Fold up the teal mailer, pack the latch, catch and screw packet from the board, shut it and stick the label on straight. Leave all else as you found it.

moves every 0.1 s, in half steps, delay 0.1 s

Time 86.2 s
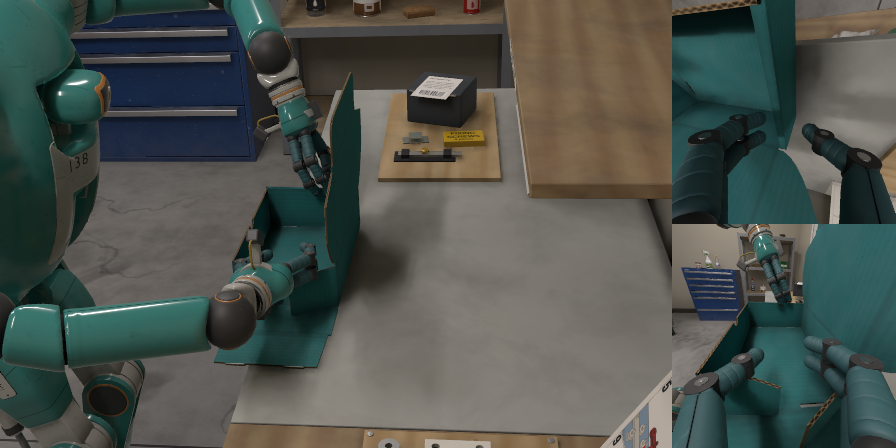C529 R468680551525518595597489476043t500469645i512530646m488530647e381657481 L483674608533588466527526593040t500529646i512472647m488472646e440613698

R494522502 L487466449524494529500t500520500i500480500m500480500
R494518500m500502500 L487482417532494534500
R496512500t500490500i500504500m500506500 L484498397538494536500
R496508500t500488500i500506500m500509500 L485526407532496532500
R496502502t500488500m500509500 L490554437521498521500
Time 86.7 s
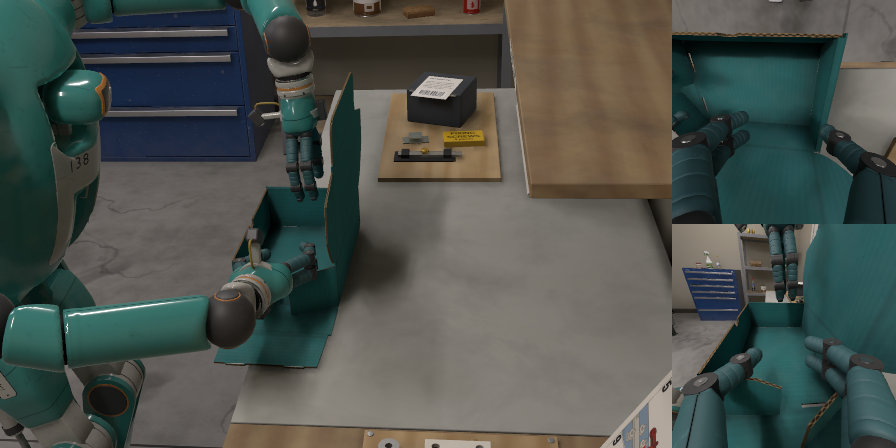C529 R468680551525518595597490476052t500464646i512532646m488533647e381657480 L478672588505600494518505598079t500549646i512453647m488453646e451609664

R498500504 L496582472511498511500e500536438
R498496502 L498596492e496544472
R500492500t500504499i500497500m500496499 L500590500e495546490
R500490496t500516498i500491499m500488498 L500570500e492538496
R497494482t500526495i500484497m500481497 L500550502
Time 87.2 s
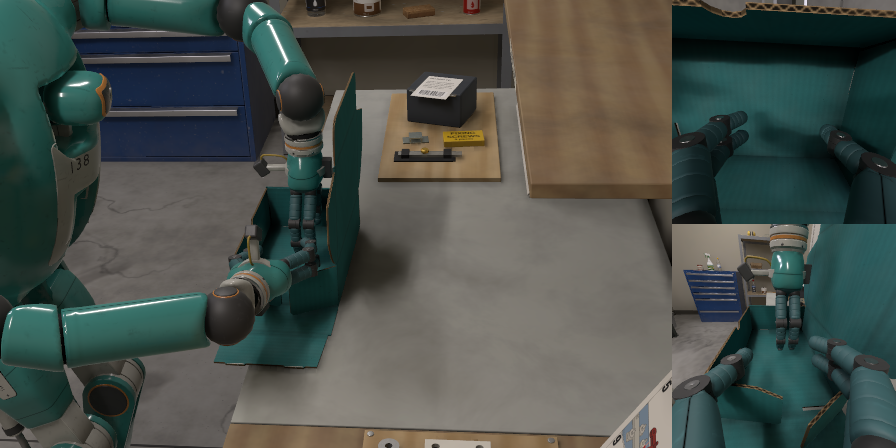C529 R467677551525518595597490477055t500461645i512532646m488535646e381656480 L477692585501600499517501599079t500549646i512452647m488452646e450619654

R492498465t500501500i500503500m500500501 L498532500
R491504449t500494501i500508501m500506501 L498526500
R491506441500500502500t500491503i500508502m500507502e489484483 L498530502
R494510440496498506500t500489501i500511501m500510500
R497514442487494511500t500491500i500510500m500510500 L498530504
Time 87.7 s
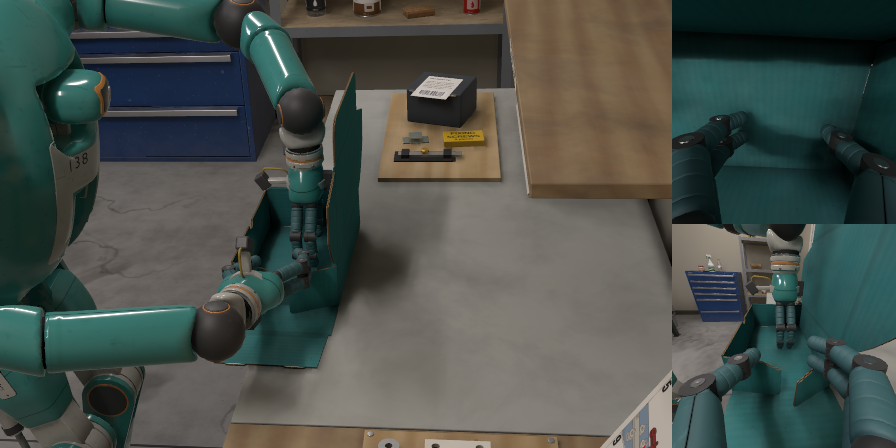C529 R465677538524519595597491477053t500464646i512534647m488534647e378652476 L477695584502600498517502599079t500550645i512453646m488453646e450621654

R501518448481492515500t500492500 Li500498501m500498501
R503520454479490519500m500505500 Lt500499501
R502514472485494513500 Lt500498501i500497501
hold
Lm500497501
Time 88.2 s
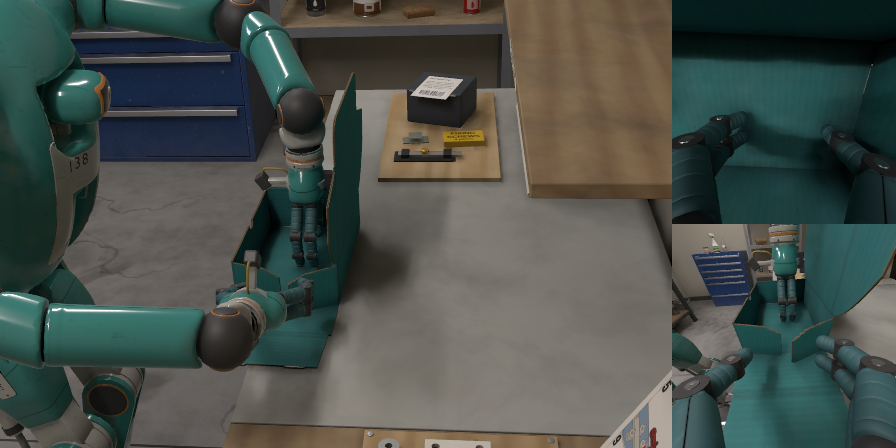C529 R464681528516534593599500483069t500456646i512543646m488543647e382646474 L477695584501600498517502599079t500550645i512453646m488453646e450621654

R504502500 Li500496501
R504504502t500496500i500504500m500504500
R507514518500498500500t500487500i500512500m500512500 L498532504t500498501m500497501
R508526535t500486500i500514500m500514500 Li500496501
R510526539 L498534504
R510518537 Li500495501m500496501
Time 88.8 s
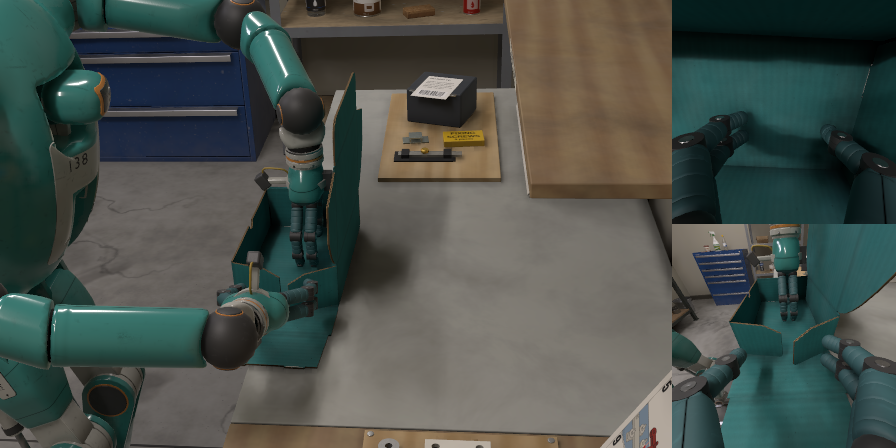C529 R465684533515534593599500484092t500445646i512554647m488554647e384649476 L477695585502600498517502599079t500549645i512453646m488453646e450621654

R510508537
R510504537
R508502535 L498534502
R508502533e510498505 Lt500498500i500495501
R508500535e512498505
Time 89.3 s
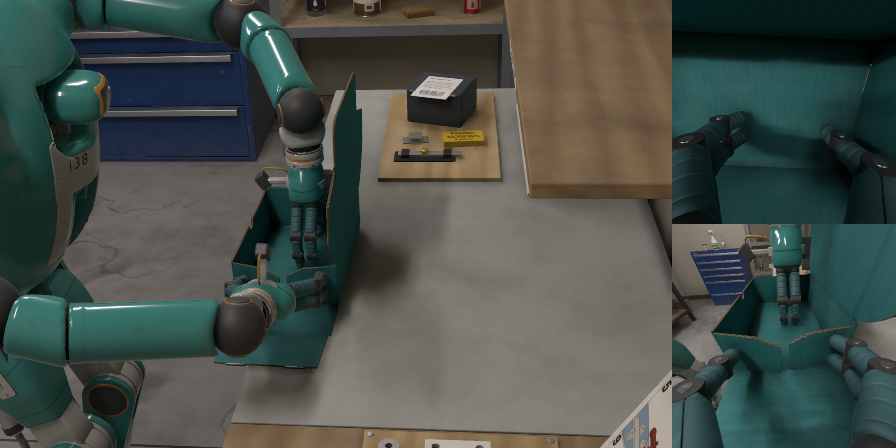C529 R466686543516534593599500483098t500442646i512558646m488557647e386651479 L477695585502600498517502599079t500549646i512453646m488453647e450621654

R510500537
R510502539i500499501
R508502537 Li500494501m500495501
R508502535
R508502533t500499500i500501500
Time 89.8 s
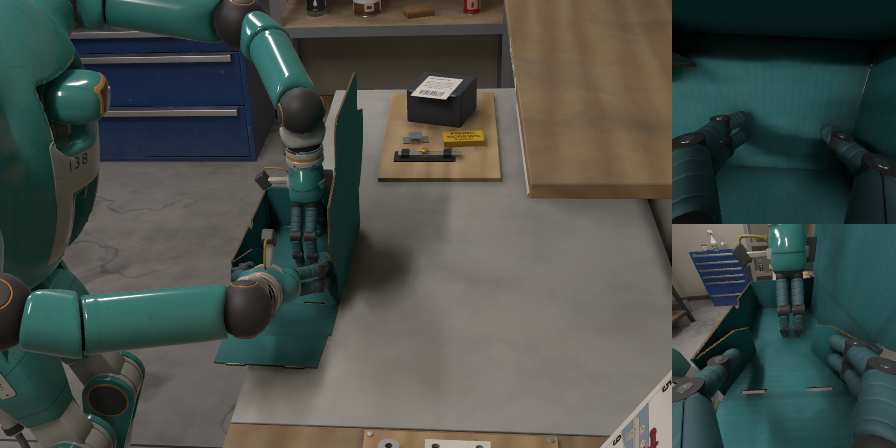C529 R468686552516534593599500484097t500443646i512556647m488557647e389652481 L477695585501600497517502599079t500549645i512453647m488452647e450621654

R507502520t500498500 Lt500498501i500494501
Lm500495500
Li500494501
R504502496t500504500i500498500m500496500
R501502478t500512500i500490500m500489500 Lt500498501i500493501
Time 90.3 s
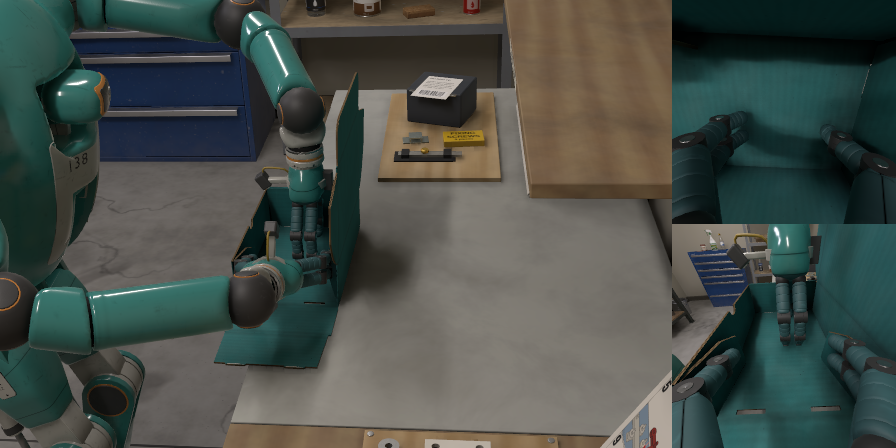C529 R468686556516534593599500484098t500442646i512556647m488557647e389653482 L477695585501600498517502599079t500549645i512452647m488452647e450621654

R497502456i500490500m500489500
R495502446t500509500i500490500m500489500
R495502446i500489500m500488500
R495502446t500503500i500490500m500489500 Lt500498501
R497502446t500504500i500495500m500495500 Lm500499500
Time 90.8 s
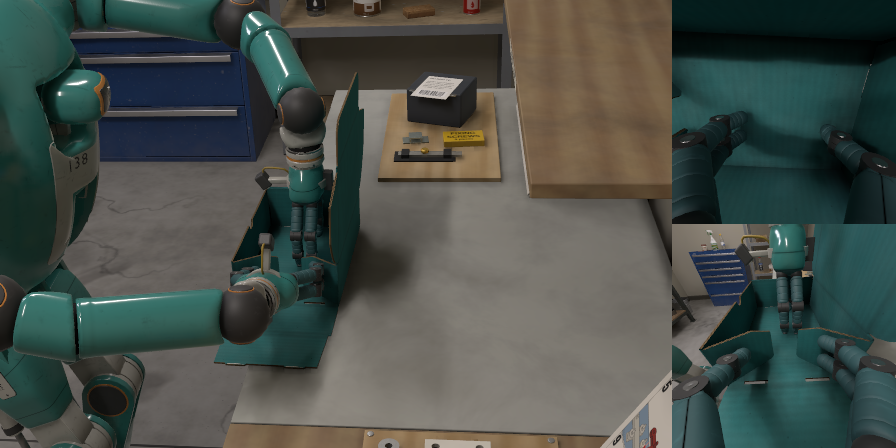C529 R467686545516534593599499483070t500455646i512541647m488541647e385651478 L477695585501600498517502599081t500549645i512453647m488449647e450621654

R495504446t500507500i500496500m500496500e493486486
R495502450t500502499i500495499m500495499
R500502468t500512498i500487498m500487498 Li500492500m500501500
Rt500501500i500499500m500499500
Rt500511499i500495499m500495500 Lm500502500
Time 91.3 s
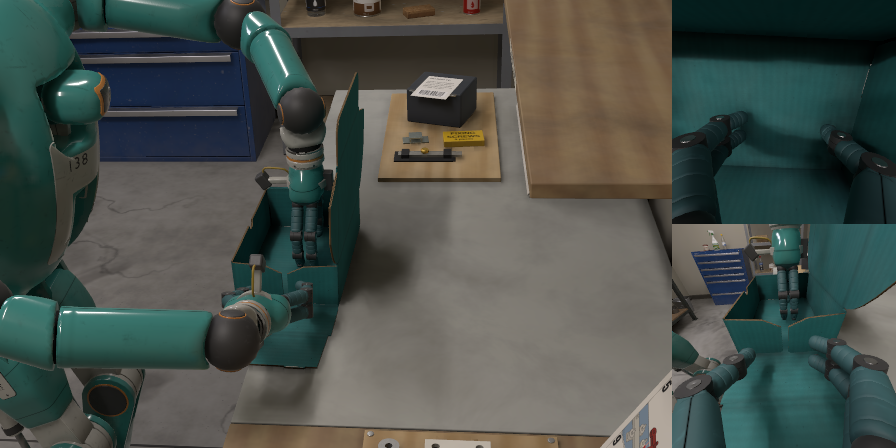C529 R465686533516534593599499483050t500463645i512531646m488530646e384649476 L477695585501600498517502599081t500549646i512453647m488449647e450621654

Rt500499501i500506501m500506501
Ri500504500 Lm500503500
Li500491501
R502504500 Lm500504500
hold
